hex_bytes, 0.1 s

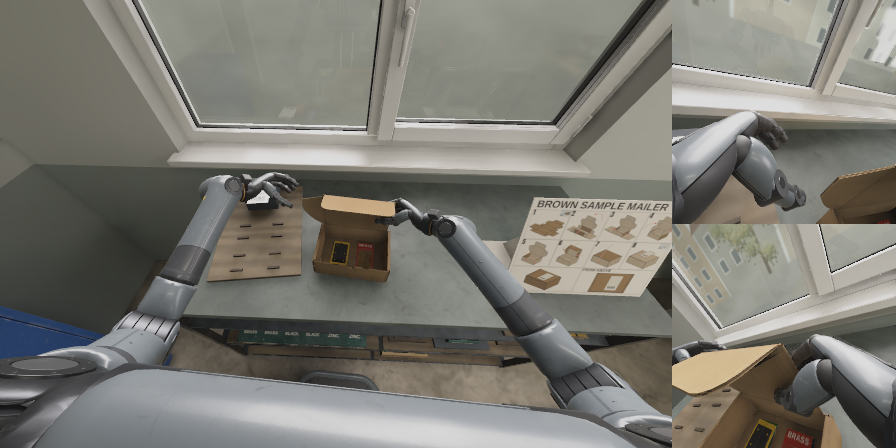R 133 535 443, -88 48 1, 1 0 100, 5, tips 16 37 122, 25 58 124, 6 58 123, -14 65 120. L -148 520 530, 77 63 -2, -3 1 -100, 70, tips 17 -3 124, 28 -90 125, 6 -90 125, -16 -91 121. Base. Head 5 52. Camera 1544, 0 79 62, 100 0 0

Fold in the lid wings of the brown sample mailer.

800800800800800800FFF8008147F48008008008008008008008008008047F283791588673A437800800800800800800800800800800800800800800800800800
